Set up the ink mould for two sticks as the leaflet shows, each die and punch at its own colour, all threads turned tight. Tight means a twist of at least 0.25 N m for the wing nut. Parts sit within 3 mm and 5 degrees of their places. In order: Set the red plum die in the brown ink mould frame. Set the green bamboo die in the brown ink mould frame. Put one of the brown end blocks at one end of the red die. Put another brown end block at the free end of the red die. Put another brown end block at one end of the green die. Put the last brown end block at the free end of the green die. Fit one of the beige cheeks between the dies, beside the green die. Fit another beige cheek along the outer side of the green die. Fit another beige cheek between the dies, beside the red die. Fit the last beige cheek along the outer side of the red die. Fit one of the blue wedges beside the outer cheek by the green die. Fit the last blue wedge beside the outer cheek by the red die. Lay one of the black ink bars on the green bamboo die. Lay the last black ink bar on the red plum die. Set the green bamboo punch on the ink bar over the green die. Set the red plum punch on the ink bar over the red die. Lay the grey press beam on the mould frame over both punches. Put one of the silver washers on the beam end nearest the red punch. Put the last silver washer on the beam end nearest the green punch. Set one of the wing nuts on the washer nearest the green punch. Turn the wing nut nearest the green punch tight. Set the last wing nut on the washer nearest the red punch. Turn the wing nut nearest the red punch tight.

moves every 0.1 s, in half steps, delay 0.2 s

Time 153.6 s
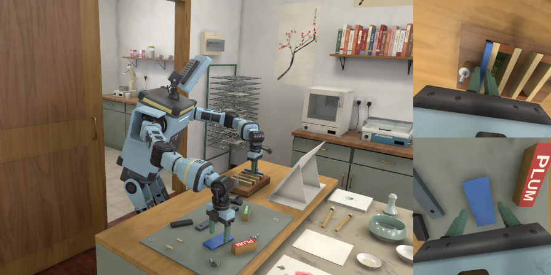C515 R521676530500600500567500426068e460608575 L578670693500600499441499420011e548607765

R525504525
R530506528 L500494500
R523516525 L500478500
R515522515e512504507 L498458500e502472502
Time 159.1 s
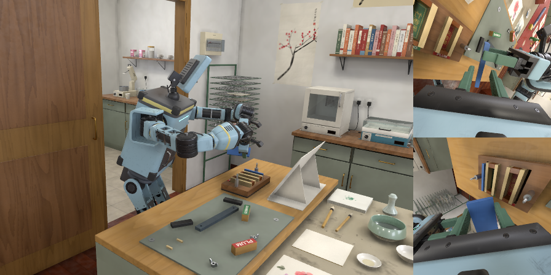C515 R561629663518571568482571432053e484600588 L553622671482571432482429432036e548604782

L495514486
L497510490500502502500
L498506494
L500502498500500500500
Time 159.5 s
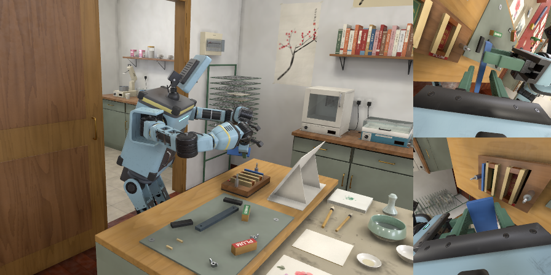C515 R561629663518571568482571432053e484600588 L551625668481570432482429432036e548606779

hold
L500500500500500500473
hold
hold
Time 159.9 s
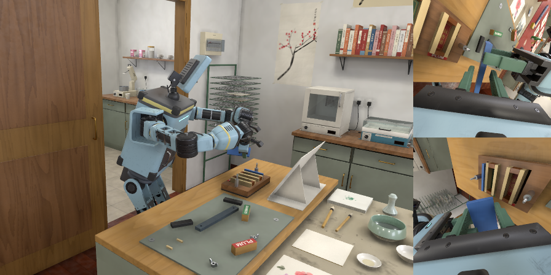C515 R561629663518571568482571432053e484600588 L551626668481570432482429432034e548606779

hold
L500498500498500500496
hold
L500498500500500500496
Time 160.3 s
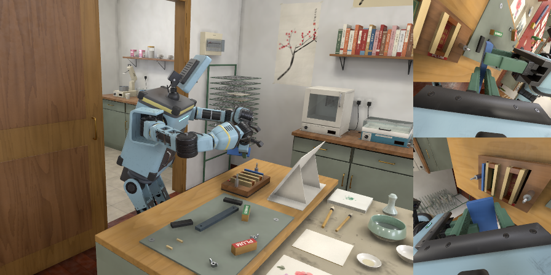C515 R561629663518571568482571432053e484600588 L551626668481570432482429432011e548606779

hold
hold
L500500500
hold
hold
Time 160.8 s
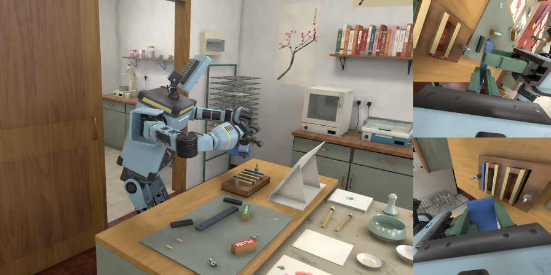C515 R561629663518570569482571432053e484600588 L551626668481570432482429432011e548606779

R500502500500500500515
hold
hold
hold
R500498500
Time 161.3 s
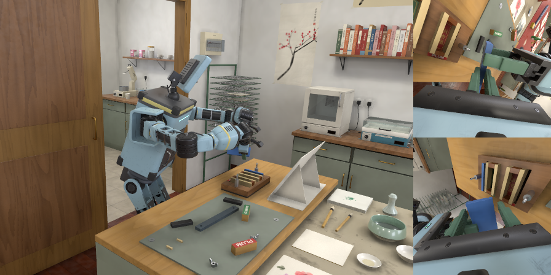C515 R561629663518570569482571432068e484600588 L551626668481570432482429432011e548606779

R500496498
R497490490
R495478478
R492476462496500500497
R487484447488502503500
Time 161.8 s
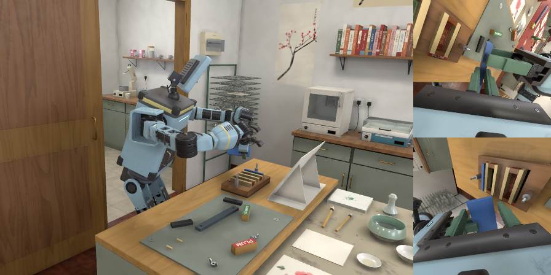C515 R560627661518570569482571432068e483599587 L551626668481570432482429432011e548606779

R486510433478506507500
R484546421464508510500e481478487
R483576411455510515478e485480491 L500504498504502498500
R483588407451512517500e494488496 L500508496512506495500
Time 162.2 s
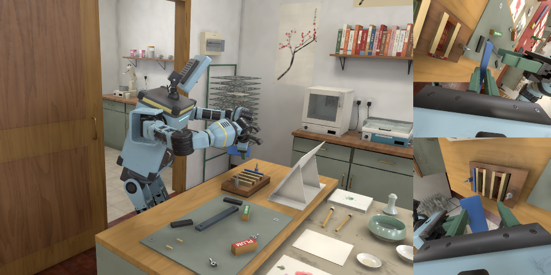C515 R557629646517581555476558422065e479595583 L551626668481570432482429432011e548606779

R483594407449512519500e502496502 L501518490526512491500
R483598411451510519500e508504506 L503532484541520486500
R484598421457510516500e512512507 L505544480555526479500
R486600435465508514500e515520509 L507550478561530473500
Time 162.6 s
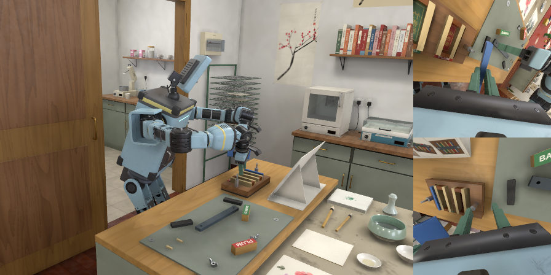C515 R553650627508597521463522410044e479594583 L551630666480583448471444422011e548601769

R489594455474504509500e515526509 L507550478556528469500
R495580474486504505500e513526509 L509548481549526471500
R495560490494502502500 L509550487535520476500
R500538496 L506550494519510485500
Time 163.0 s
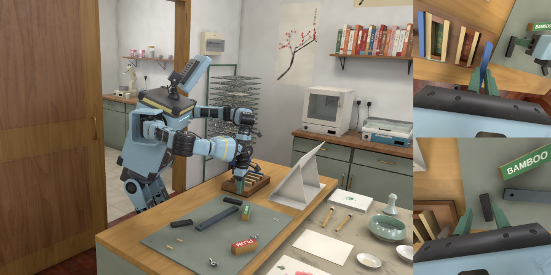C515 R551670616500600501458501409044e481600585 L553642661493599490446488417011e542592743

R500522500 L502556498510504493500
L502554500
R500500502500500500500 L500544500
L500532500
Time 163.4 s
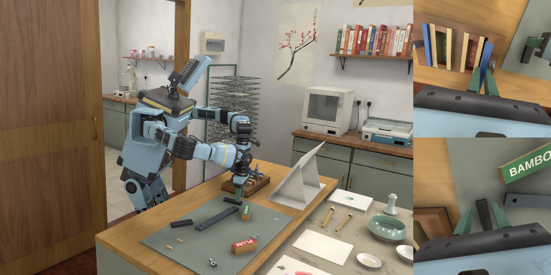C515 R551675615500600500458500409044e482602586 L553653660500600500441500419011e539596736

L500518500
hold
hold
hold
